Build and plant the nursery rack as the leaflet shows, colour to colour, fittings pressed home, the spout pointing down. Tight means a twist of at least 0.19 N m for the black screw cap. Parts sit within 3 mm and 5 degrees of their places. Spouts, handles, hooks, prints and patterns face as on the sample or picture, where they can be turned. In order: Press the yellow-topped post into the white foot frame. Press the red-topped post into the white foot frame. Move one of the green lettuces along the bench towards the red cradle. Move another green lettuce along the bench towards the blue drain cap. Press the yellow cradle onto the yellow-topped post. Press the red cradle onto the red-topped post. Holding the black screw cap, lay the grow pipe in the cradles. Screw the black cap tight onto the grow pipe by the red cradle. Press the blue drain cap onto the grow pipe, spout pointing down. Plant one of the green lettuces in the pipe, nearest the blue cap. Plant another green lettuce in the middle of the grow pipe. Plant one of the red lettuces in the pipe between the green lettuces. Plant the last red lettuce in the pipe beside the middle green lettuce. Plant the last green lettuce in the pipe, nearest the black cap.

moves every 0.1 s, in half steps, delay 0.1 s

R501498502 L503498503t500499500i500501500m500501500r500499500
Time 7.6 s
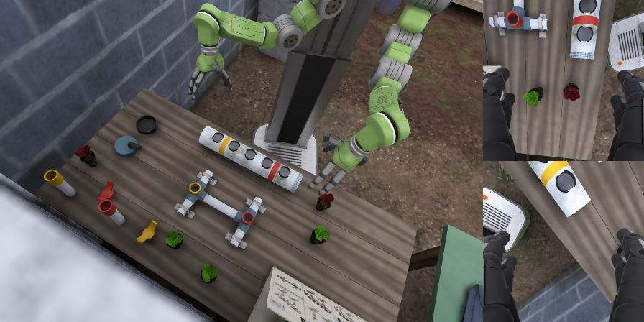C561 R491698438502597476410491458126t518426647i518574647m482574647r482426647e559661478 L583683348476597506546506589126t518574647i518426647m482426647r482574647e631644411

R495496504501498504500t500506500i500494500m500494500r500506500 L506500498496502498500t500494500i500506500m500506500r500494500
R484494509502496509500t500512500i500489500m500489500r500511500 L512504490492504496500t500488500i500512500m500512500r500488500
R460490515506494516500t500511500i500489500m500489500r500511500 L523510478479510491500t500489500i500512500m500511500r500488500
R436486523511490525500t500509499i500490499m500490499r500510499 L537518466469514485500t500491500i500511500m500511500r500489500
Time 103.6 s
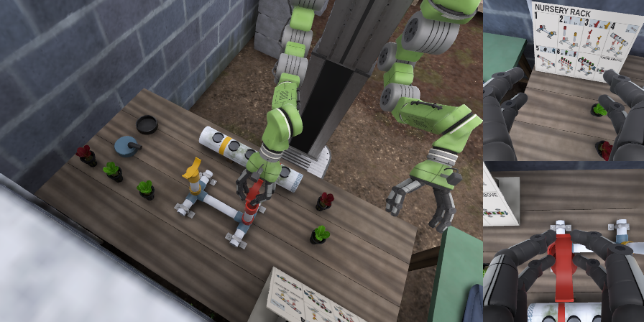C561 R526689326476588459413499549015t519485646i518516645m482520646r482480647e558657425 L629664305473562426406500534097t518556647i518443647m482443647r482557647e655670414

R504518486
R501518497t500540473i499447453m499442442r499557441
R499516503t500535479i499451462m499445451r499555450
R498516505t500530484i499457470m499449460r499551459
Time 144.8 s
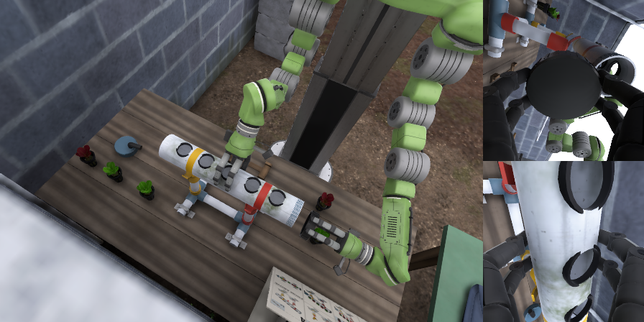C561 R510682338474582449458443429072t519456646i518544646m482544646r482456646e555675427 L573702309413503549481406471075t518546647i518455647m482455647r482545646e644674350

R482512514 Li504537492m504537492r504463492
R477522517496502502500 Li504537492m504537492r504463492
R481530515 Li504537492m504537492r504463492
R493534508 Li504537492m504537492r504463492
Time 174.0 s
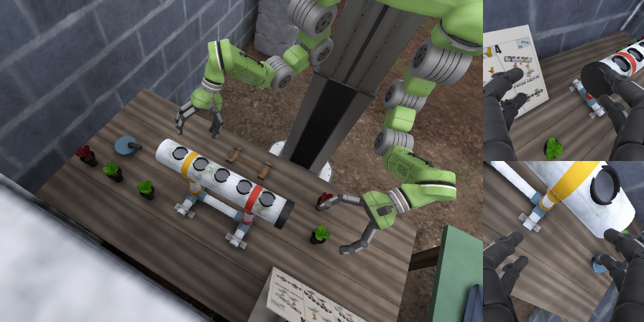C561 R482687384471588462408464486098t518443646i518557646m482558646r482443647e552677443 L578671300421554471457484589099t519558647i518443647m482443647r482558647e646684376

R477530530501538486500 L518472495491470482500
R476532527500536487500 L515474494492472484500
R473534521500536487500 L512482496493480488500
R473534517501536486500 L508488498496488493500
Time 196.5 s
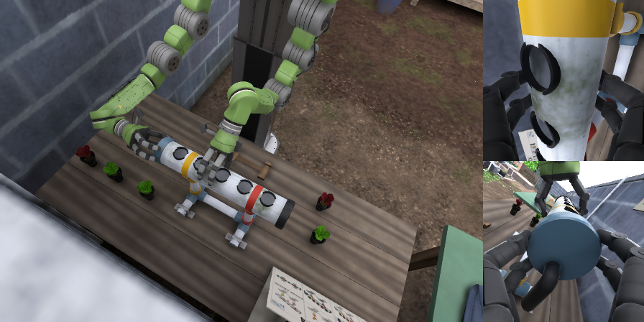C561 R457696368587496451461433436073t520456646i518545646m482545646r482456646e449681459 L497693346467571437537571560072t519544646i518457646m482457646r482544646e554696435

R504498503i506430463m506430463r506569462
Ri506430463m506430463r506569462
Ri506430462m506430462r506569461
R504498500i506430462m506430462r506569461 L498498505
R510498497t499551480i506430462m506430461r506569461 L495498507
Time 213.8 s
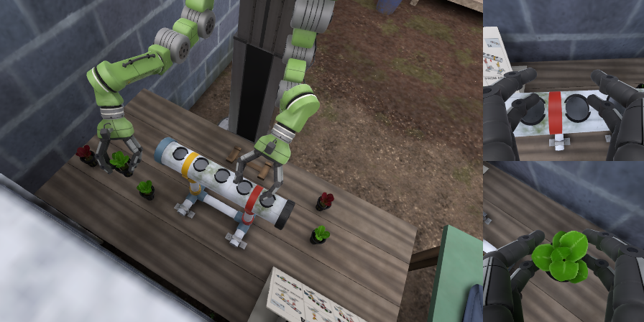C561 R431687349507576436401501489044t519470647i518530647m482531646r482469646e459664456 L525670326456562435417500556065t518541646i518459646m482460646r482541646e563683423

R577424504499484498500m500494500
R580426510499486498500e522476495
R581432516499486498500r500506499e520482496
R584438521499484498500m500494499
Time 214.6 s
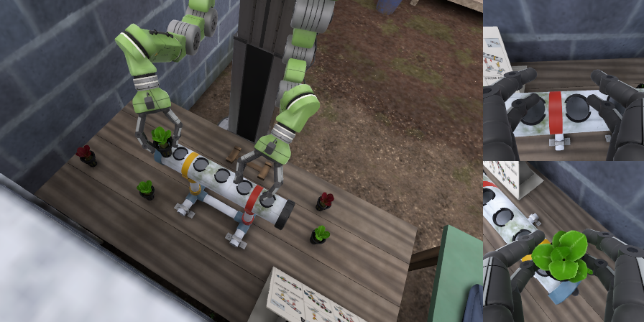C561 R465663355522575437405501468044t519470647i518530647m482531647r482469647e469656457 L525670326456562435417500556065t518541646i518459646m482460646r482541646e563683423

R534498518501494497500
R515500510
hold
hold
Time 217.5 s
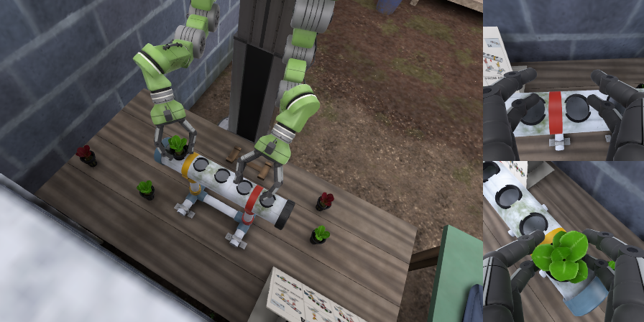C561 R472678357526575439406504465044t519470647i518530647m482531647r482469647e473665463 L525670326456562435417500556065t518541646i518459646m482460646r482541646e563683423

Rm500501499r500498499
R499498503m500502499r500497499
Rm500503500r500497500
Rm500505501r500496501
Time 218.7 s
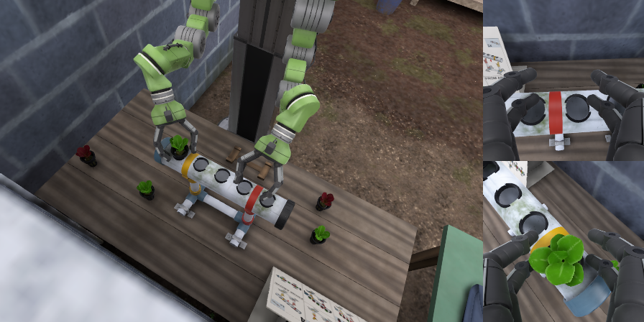C561 R472678358526575439406503465061t519461647i518538647m482538647r482462647e473665463 L525670326456562435417500556065t518541646i518459646m482460646r482541646e563683423

R477440551e489496508 Le499498498
R460440557497498499500
R441456554496494497500
R419496539494492497500
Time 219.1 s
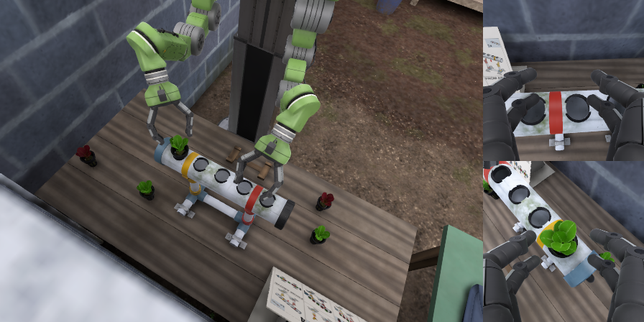C561 R468668367526574438406503465065t519459647i518540647m482541647r482460647e471664467 L525669326456562435417500556065t518541646i518459646m482460646r482541646e563683423

R407538520493490495500
R407566509492490493500
R413574503491490496500
R421582501490492498500
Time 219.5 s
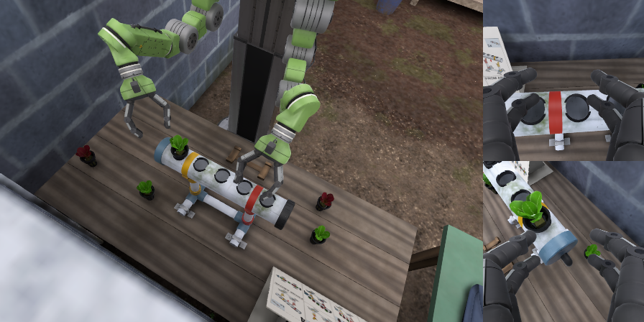C561 R450672372533570437409504458065t519459647i518540647m482541647r482460647e463666470 L525669326456562435417500556065t518541646i518459646m482460646r482541646e563683423

R430588501490492498500
R444594501492494498500
R453600498493494499500
R460606494493494499500
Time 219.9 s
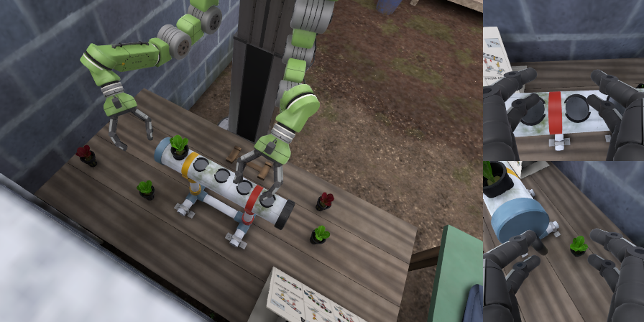C561 R435691372538565435412504452065t519459647i518540647m482541647r482460647e457673471 L525669326456562435417500556065t518541646i518459646m482460646r482541646e563683423

R466604491491496500500
R471598493492496502500
R478590493494496501500
R486564496
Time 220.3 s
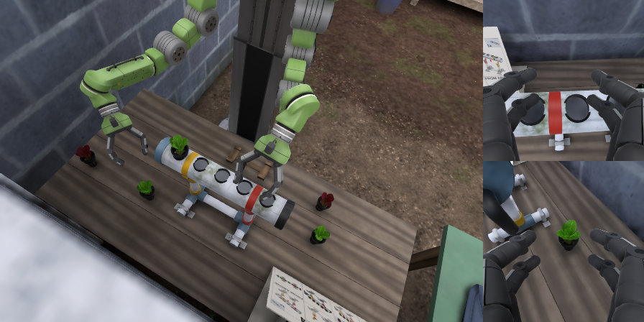C561 R428713370542562433415501448065t519459647i518541647m482541647r482460647e453679470 L525670326456562435417500556065t518541646i518459646m482460646r482541646e563683423

R493540499498500501500
R498516501
R501504502
hold
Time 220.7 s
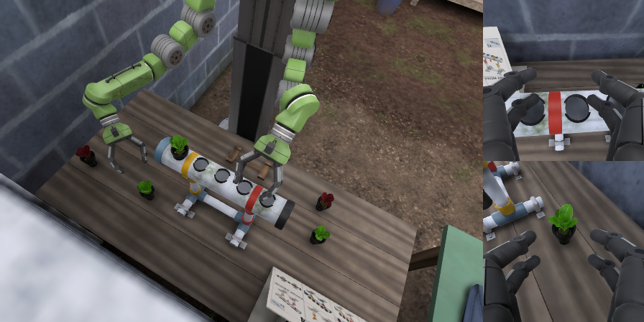C561 R425723369543560432415501447065t519459647i518540647m482541647r482460647e451681468 L525670326456562435417500556065t518541646i518459646m482460646r482541646e563683423

hold
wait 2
R500498500
hold
R503498501
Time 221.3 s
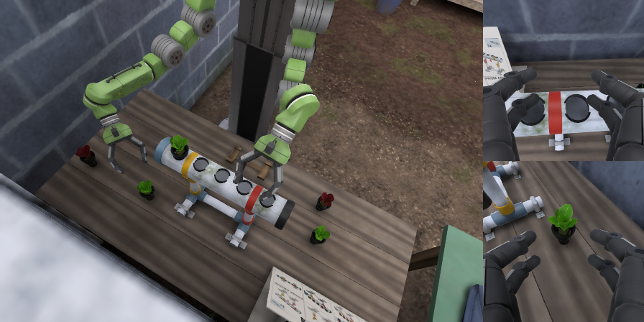C561 R425723369542560432415500447065t519459647i518540647m482541647r482460647e451681468 L525670326456562435417500556065t518541646i518459646m482460646r482541646e563683423

hold
hold
hold
R504504495501500502500
R510510485504500503500
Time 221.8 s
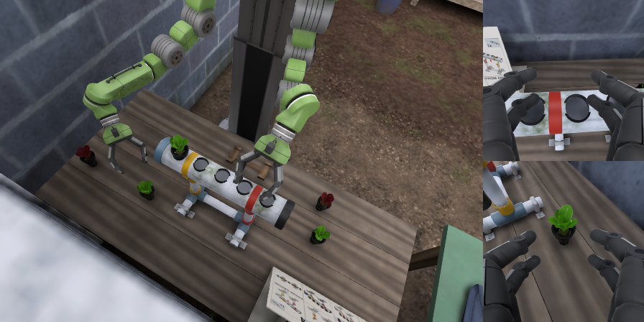C561 R425723368542560432415500447065t519459647i518540647m482541647r482460647e451681468 L525669326456562435417500556065t518541646i518459646m482460646r482541646e563683423

R520520474507500505500
R526528464513500507500t500501500i500499500m500499500r500501500
R529534457515500510500
R529534457515500510500
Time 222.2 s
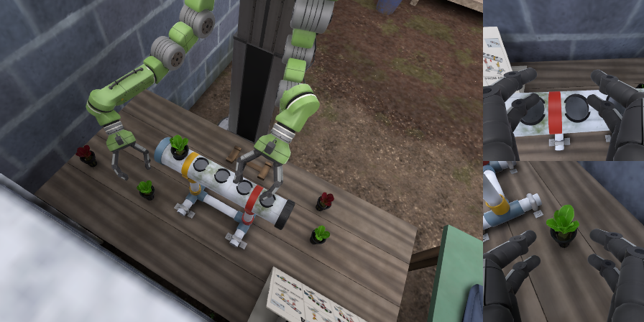C561 R429727363540565436415501447065t519459647i518540647m482541647r482460647e451680464 L525669326456562435417500556065t518541646i518459646m482460646r482541646e563683423

R530532459514502509500
R528530460512502510500
R523526467509500509500
R518520474507500505500
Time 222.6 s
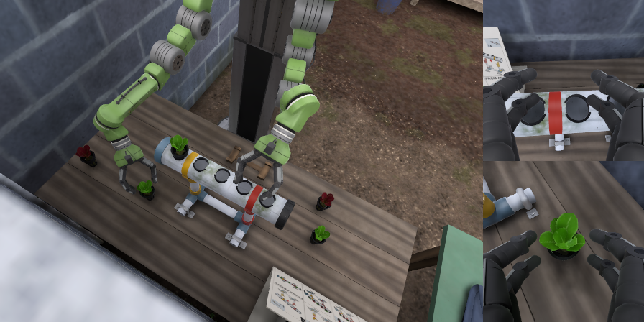C561 R435735354536574443415500447064t519460647i518540647m482540647r482460647e453677455 L525670326456562435417500556065t518541646i518459646m482460646r482541646e563683423

R513514482t500504499i500494499m500494499r500506499
R510510488t500501500i500499500m500498500r500501500
R504504495
R503500501t500499500
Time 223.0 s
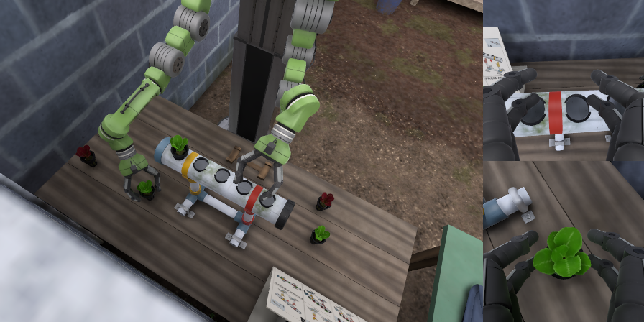C561 R437739349534577446415500447059t519462646i518537646m482537646r482463646e453675450 L525670326456562435417500556065t518541646i518459646m482460646r482541646e563683423

Rm500501500
Rt500503500i500497500m500497500r500503500
Rt500505500i500495500m500495500r500505500
Rt500505500i500495500r500505500
Rt500505500i500495500m500495500r500505500
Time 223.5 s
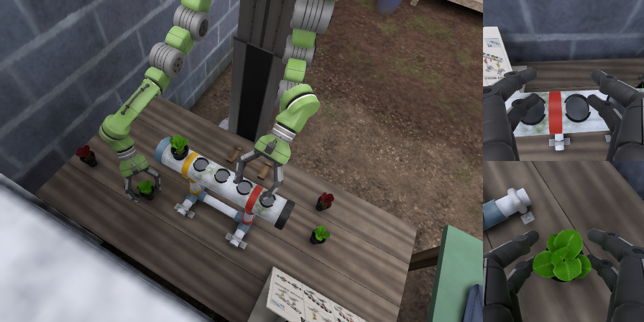C561 R438739349534577445415500447057t519464647i518536647m482536647r482464647e453675450 L525669326456562435417500556065t518541646i518459646m482460646r482541646e563683423

Rt500502500r500503500
Rt500506499i500491498m500491498r500508498
Rt500501500i500498500m500498500r500502500
Rt500504499i500495499m500494499r500506499
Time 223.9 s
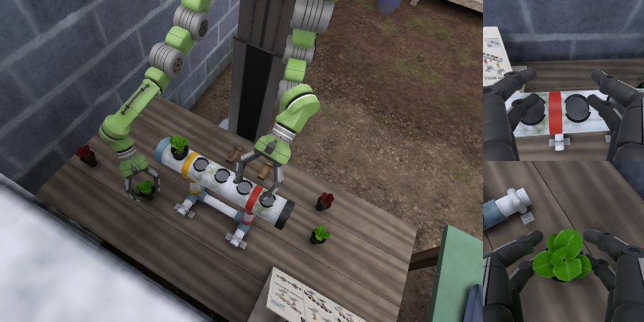C561 R438739349534577445415500447046t519469646i518530647m482531647r482468646e453675450 L525670326456562435417500556065t518541646i518459646m482460646r482541646e563683423

Rt500499500i500502500m500499500r500502500
Ri500502500r500502500
hold
Rm500498500
Rr500503500
R501496502
R501486502m500497500 L507496501500496500500
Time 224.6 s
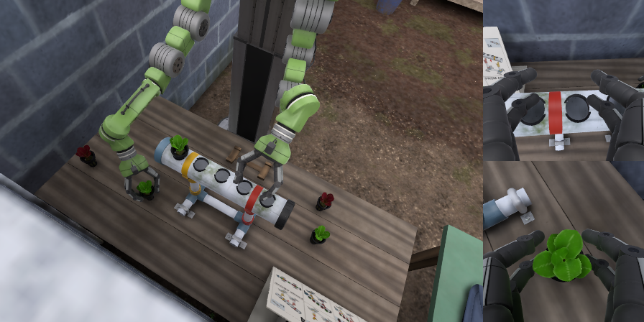C561 R438739349534577445415500447045t519470646i518530646m482532647r482468647e453675450 L525670326456562435417500556065t518541646i518459646m482460646r482541646e563683423

R502470499r500504500 L518494500500492500500
R506446490 L537488496500484500500
R511424478498498501500m500496499 L552482495500478500500
R519412458498496501500r500504499 L559480491500474500500
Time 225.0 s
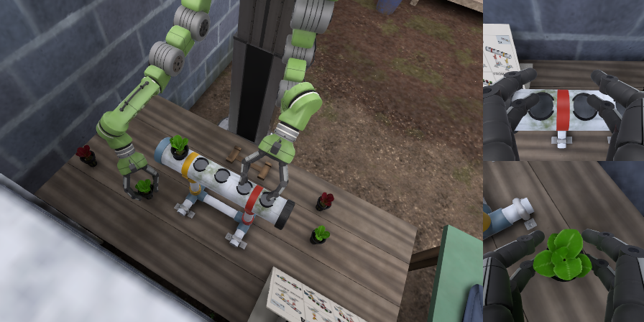C561 R438731347534577445415500447045t519470646i518530646m482532647r482469647e453673450 L530668325462562431413500549065t518541646i518459646m482460646r482541646e564683423

R527412445498494501500 L557482492500476500500
R533410439498492501500m500496499 L544486493500480500500
R538410444498492501500 L528490497500488500500
R543406452498492501500m500495499 L512494501499494498500
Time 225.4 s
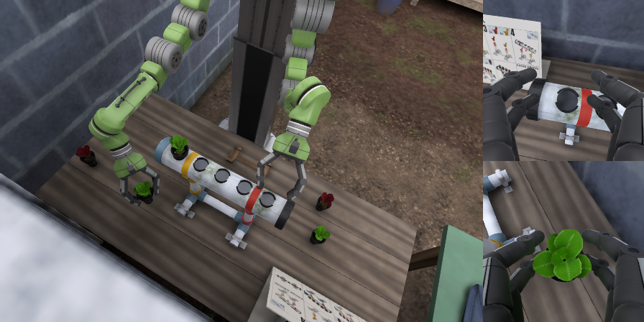C561 R444713336536576446418499443045t519470646i518530646m482531647r482469647e454662441 L541665323473562426406499535065t518541646i518459646m482460646r482541646e565681423

R551408464500490500500
R561408474502490499500
R569412481502488499500m500495499r500505498
R578416488502488499500
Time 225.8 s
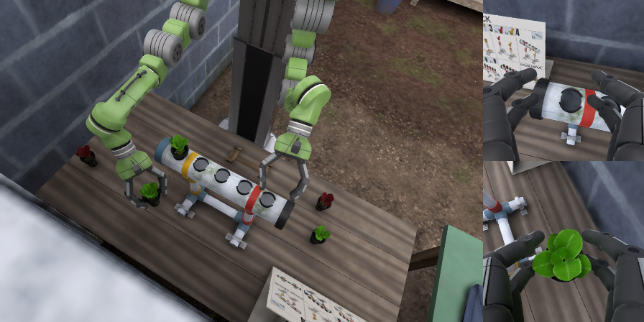C561 R455694328539576449422499438045t519470646i518530646m482531647r482469647e456649433 L542665323474562426406500533065t518541646i518459646m482460646r482541646e565681423

R580420493504488498500m500494499
R581424500504488498500r500505499
R581422507504486498500
R583424515502488499500
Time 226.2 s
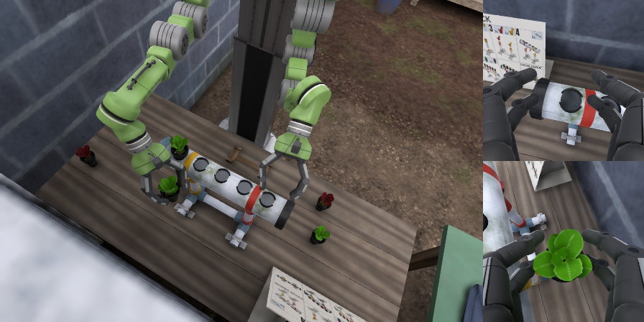C561 R472678326544577454427501431045t519470646i518530646m482531647r482469646e463639430 L542665323474562426406500533065t518541646i518459646m482460646r482541646e565681423

R582426522501488497500
R584436534498490496500r500506500
R586448542498490496500m500493499
R584468548496492497500
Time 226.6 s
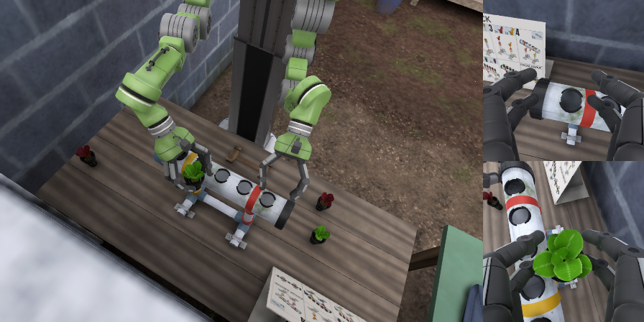C561 R490664331549576457433501426045t519470646i518530646m482531647r482469646e470633431 L542665323474562426406500533065t518541646i518459646m482460646r482541646e565681423

R577480547496492497500
R556492538496494497500
R536498524
R516500512r500507499
